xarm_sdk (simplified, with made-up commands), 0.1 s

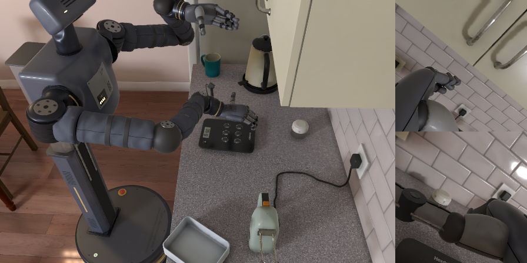R 614 143 79, 47 9 -88, 88 -1 47, 39, tips 123 13 42, 21 67 125, 4 68 125, -13 68 122, -27 80 109. L 497 149 486, 61 -77 -19, -79 -61 -5, 96, tips 15 12 123, 21 -106 124, 4 -106 125, -13 -107 122, -28 -104 102. Camera 641 -809 1014, -16 68 -72, 98 20 -4
right.set_servo_cartesian([614.0, 143.3, 79.5, 151.8, -4.8, 92.0])
right.set_gripper_position(350)
right.move_thumb(122.6, 13.0, 41.9)
right.move_index(21.1, 67.3, 125.5)
right.move_middle(3.6, 67.8, 125.2)
right.move_ring(-12.5, 67.7, 121.9)
right.move_little(-27.3, 80.3, 109.1)
left.set_servo_cartesian([496.6, 148.8, 485.7, -165.2, -78.6, -66.7])
left.set_gripper_position(850)
left.move_thumb(15.0, 12.0, 123.1)
left.move_index(21.1, -105.6, 124.2)
left.move_middle(4.0, -106.2, 125.3)
left.move_ring(-12.6, -106.9, 121.5)
left.move_little(-28.2, -104.4, 102.2)

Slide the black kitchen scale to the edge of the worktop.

right.set_servo_cartesian([617.8, 144.1, 75.0, 151.2, -4.8, 92.0])
right.set_gripper_position(349)
right.move_thumb(122.6, 13.1, 41.7)
right.move_index(21.1, 67.2, 125.5)
right.move_middle(3.7, 68.0, 125.2)
right.move_ring(-12.5, 67.6, 121.8)
right.move_little(-27.0, 80.1, 109.1)
left.set_servo_cartesian([496.5, 148.9, 485.8, -165.1, -78.6, -66.8])
